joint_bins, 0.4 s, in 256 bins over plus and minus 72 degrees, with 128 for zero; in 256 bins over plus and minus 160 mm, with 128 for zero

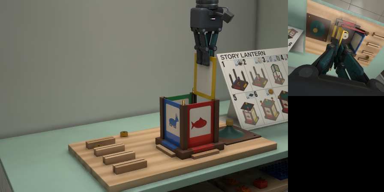R joints 149 26 46 111 -45 -69 79, 630 -68 286, 4 -2 -100, 38 92 0, 2. Torso joints 500. Camera 73 886 430, 62 -75 -22, -77 -64 -3

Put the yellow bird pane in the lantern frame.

124 129 127 128 127 130 128 0 128
